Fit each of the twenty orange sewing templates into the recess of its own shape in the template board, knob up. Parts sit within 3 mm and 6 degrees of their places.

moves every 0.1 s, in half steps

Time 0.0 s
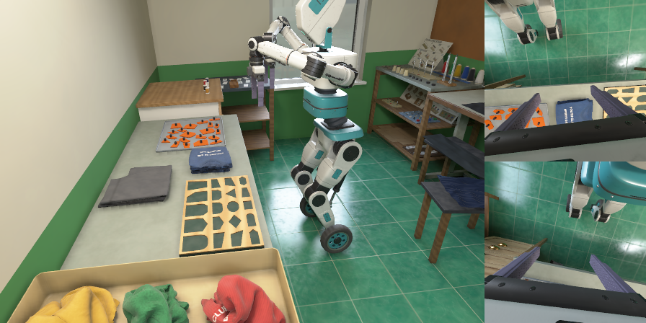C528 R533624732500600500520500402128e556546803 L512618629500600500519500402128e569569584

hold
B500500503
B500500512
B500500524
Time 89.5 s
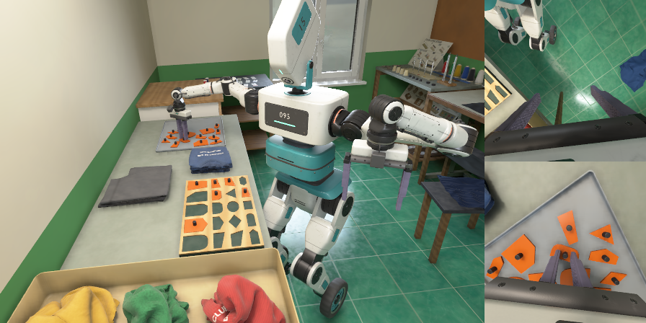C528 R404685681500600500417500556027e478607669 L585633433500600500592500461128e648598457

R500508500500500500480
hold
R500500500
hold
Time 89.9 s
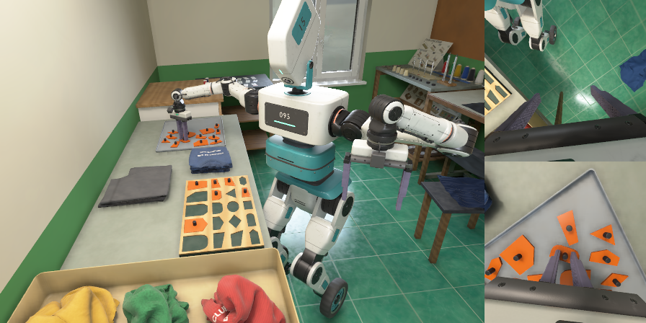C528 R404686681500600500417500556021e477607668 L585633433500600500592500461128e648598457

hold
hold
R500494500
R500482500
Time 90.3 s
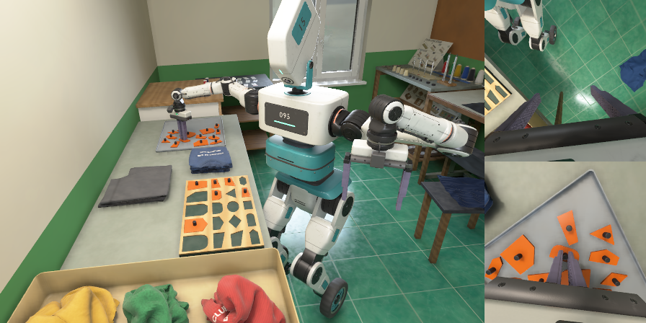C528 R404685681500600500417500556013e477607669 L585633433500600500592500461128e648598457

R504464494500498500500e511496504
R508446480500492500500e519492506
R515436457500482500500e527488509
R525434432500472500500e532486511
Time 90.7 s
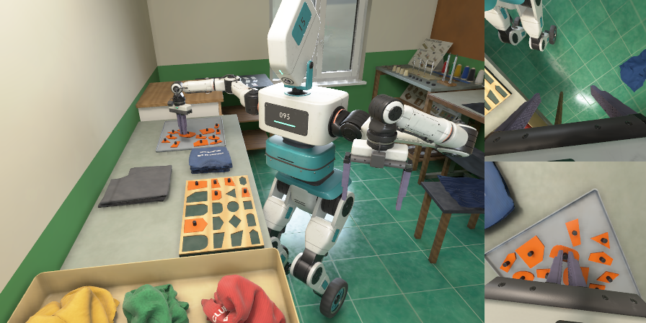C528 R407673674499600500412499548013e481605670 L585633433500600500592500461128e648598457

R533440408499464498500e527488509
R540452391499458498500e521492507
R543470383499454498500e513496505
R544488380497452499500e508502503
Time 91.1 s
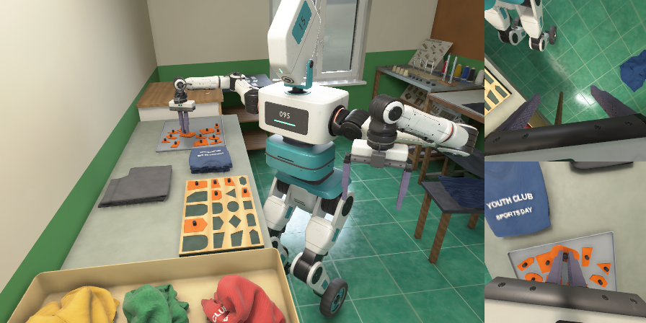C528 R415664651499600501402499518013e487603672 L585633433500600500592500461128e648598457

R543500379496450497500e497504499
R545502378498450496500e487504497
R545502378498452496500e474506493
R544500380497452499500e465506488
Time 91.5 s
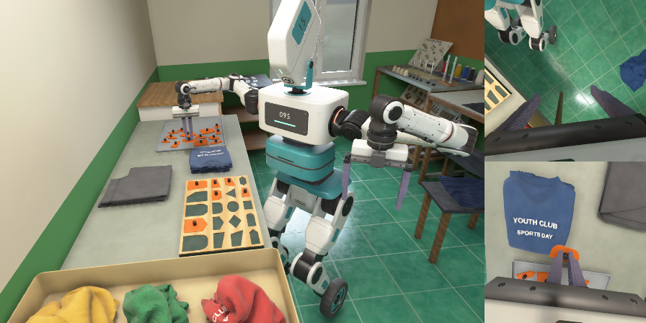C528 R424664625499600501402500482013e485604671 L585633433500600500592500461128e648598457

R544502380497452499500
R543500379499452498500
R543500379499452498500
R544502380499452498500
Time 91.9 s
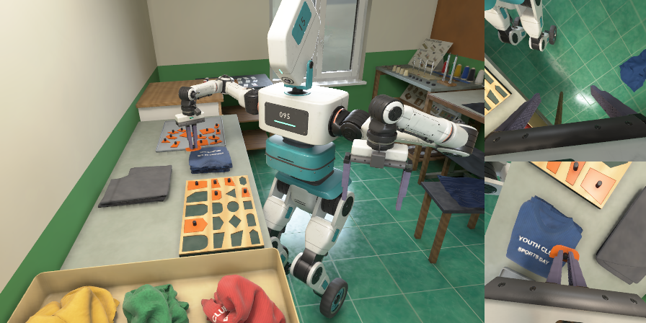C528 R434664599499600501415500448013e472604666 L585633433500600500592500461128e648598457

R544502380497452499500
R544500380497452499500
R544500380499452498500
R542500381499452498500
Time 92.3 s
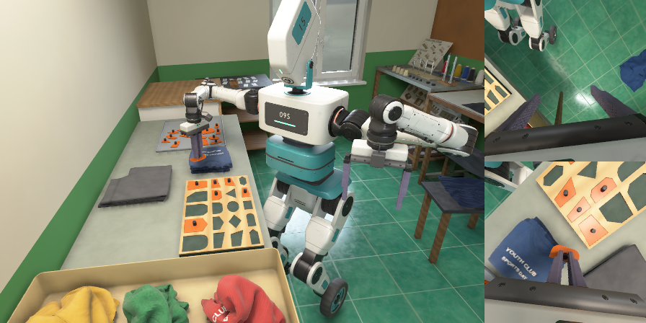C528 R443664573500600501439501421013e452607650 L585633433500600500592500461128e648598457

R542500381497452499500
R542500381497452499500e428510377
R542500381497452499500e443504370
R542498381498452501500
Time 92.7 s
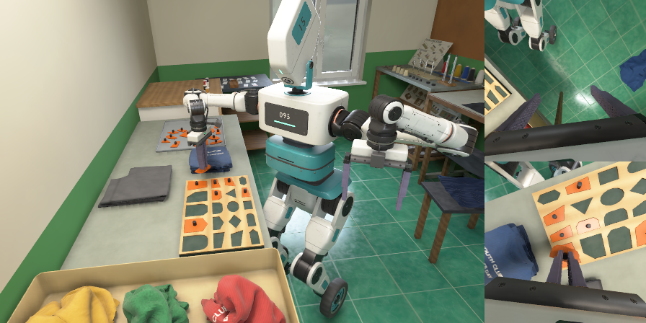C528 R452664548500600501471501404013e435609623 L585633433500600500592500461128e648598457

R545504382498452501500
R545512382499452498500
R542524386499454498500
R539536389497456499500
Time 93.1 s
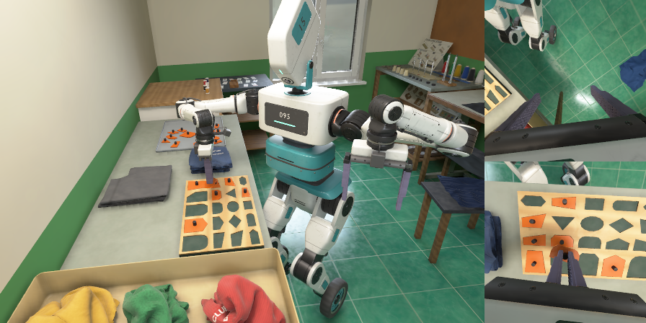C528 R461668522500600501506501400013e431612593 L585633433500600500592500461128e648598457

R535542403496462502500
R526546422498470501500
R518540446497478499500
R512530465497486499500
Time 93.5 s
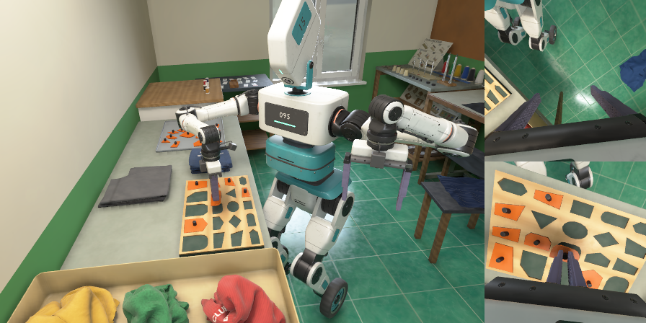C528 R467677507500600501527501404013e435616575 L585633433500600500592500461128e648598457

R505520482498492501500
R501510493
hold
hold
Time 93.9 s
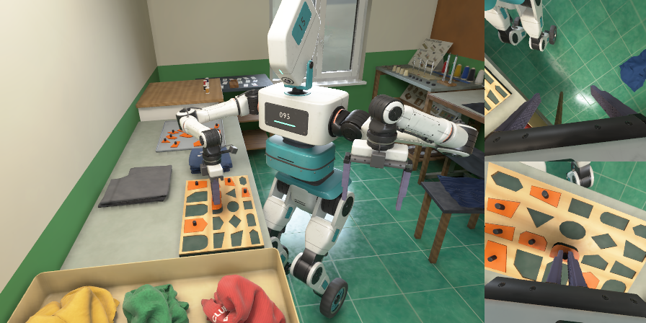C528 R467678506500600500529500404013e436617573 L585633433500600500592500461128e648598457

R501510502
R501520502
R501524502e498502505
R500522500e498502505
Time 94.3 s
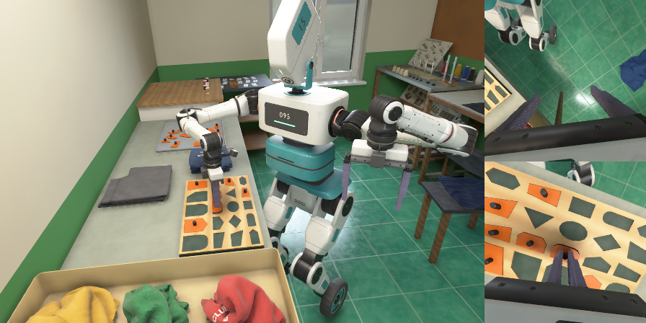C528 R468682506500600500529500404013e436618574 L585633433500600500592500461128e648598457

R500516500
R500512500
hold
R500502500
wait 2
R500502500500500500514
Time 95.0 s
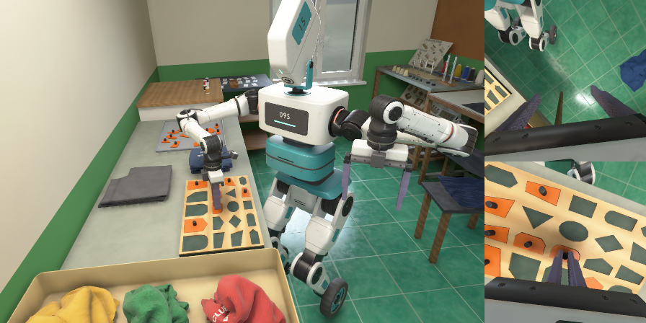C528 R468684506500600500529500404013e436619574 L585633433500600500592500461128e648598457

hold
hold
hold
R500492500
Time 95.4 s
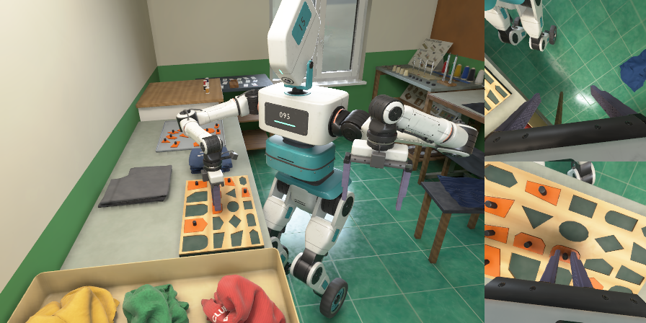C528 R468685506500600500529500404027e436619574 L585633433500600500592500461128e648598457

R501480502
R495464512500504500500
R484448530500508500500
R472440556500514500500
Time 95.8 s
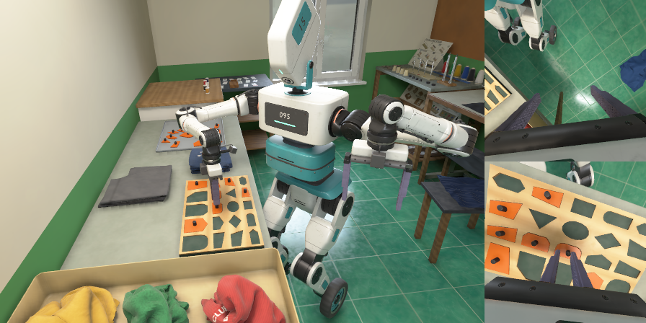C528 R466677509500600500526500404027e434616577 L585633433500600500592500461128e648598457

R460440582499522498500
R451450604499528498500
R448468617502530499500
R448484621502532499500
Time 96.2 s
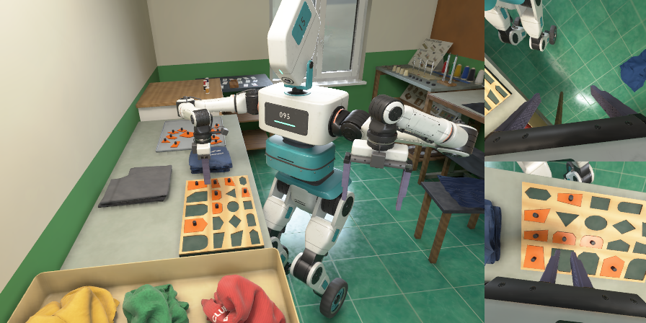C528 R456667530500600499508499400027e431611601 L585633433500600500592500461128e648598457

R450496625502532499500
R454500628504532498500
R457502626504532500500
R460502627503532501500
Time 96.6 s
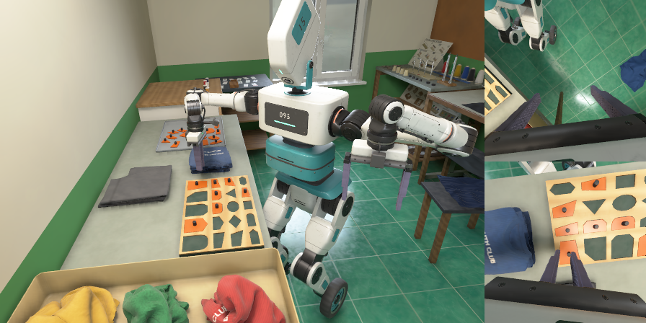C528 R446666557500600499483499401027e439610631 L585633433500600500592500461128e648598457

R461502629502532499500
R463500629502532499500
R467500628502532499500e599484601
R472500628503530501500e602492586
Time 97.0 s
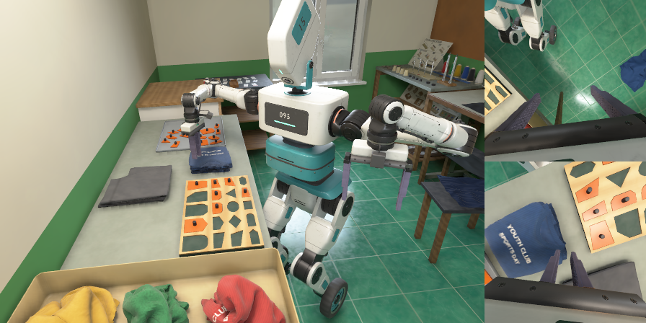C528 R438666585500600499460499408027e459605657 L585633433500600500592500461128e648598457

R474500629503530501500e603492569
R475502630502532499500
R478502631502532499500
R482500631503532501500
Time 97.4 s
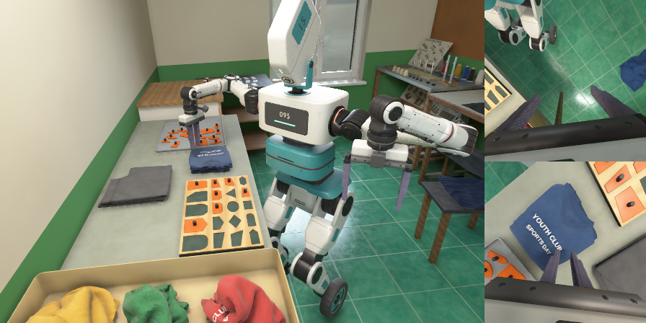C528 R433666613501600499440500420027e482603670 L585633433500600500592500461128e648598457

R485500632503532501500e584500526
R487500631501532502500
R491500631500532500500
R496500631502530499500
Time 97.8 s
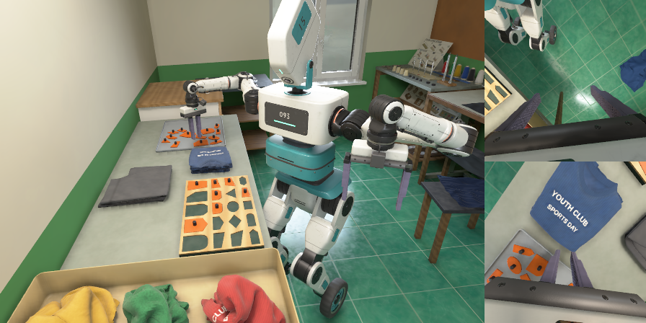C528 R431666642500600499422499437027e499603674 L585633433500600500592500461128e648598457

R496500631503530501500e535500503
R498500632503532501500e528502502
R503500632503532501500e521500501
R505504632503532501500e512502501
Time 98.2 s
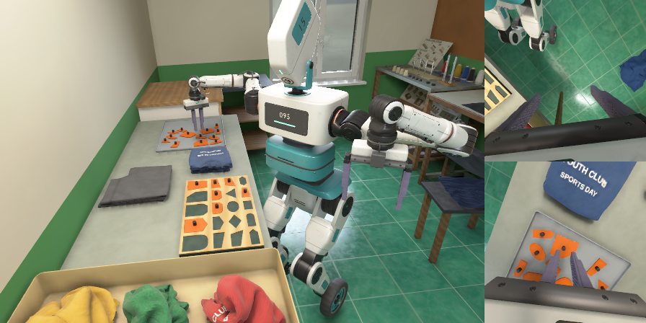C528 R431666671500600499410500457027e506603675 L585633433500600500592500461128e648598457

R507512632502532499500e500502500
R509524627502530499500e491508500
R510536620503528501500
R507544606503526501500
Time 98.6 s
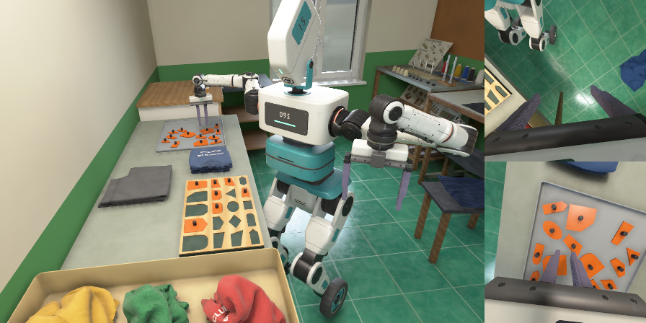C528 R433671699500600498402500479027e504605675 L585633433500600500592500461128e648598457

R508546588503522501500
R505540560503514501500
R502530537504508500500
R498518519
